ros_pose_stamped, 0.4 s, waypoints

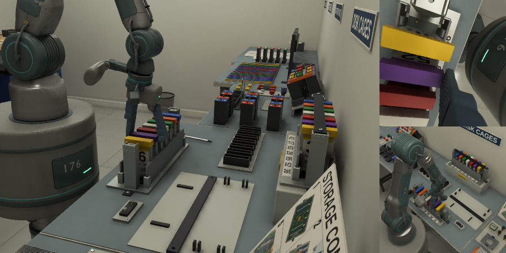R 294 94 979, -20 -1 -98, -94 -27 19, 83. Base. Camera 937 -625 1343, -50 80 -34, 84 54 2
pose: {position: {x: 0.2942, y: 0.0943, z: 0.9788}, orientation: {x: 0.794, y: -0.600, z: -0.075, w: 0.066}}
gripper: {position: 0.0827}
base: {forward: 0.0000, left: 0.0000, turn_left: 0.000}

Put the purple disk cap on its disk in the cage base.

pose: {position: {x: 0.2937, y: 0.0937, z: 0.9837}, orientation: {x: 0.794, y: -0.600, z: -0.076, w: 0.064}}
base: {forward: 0.0000, left: -0.0001, turn_left: 0.000}
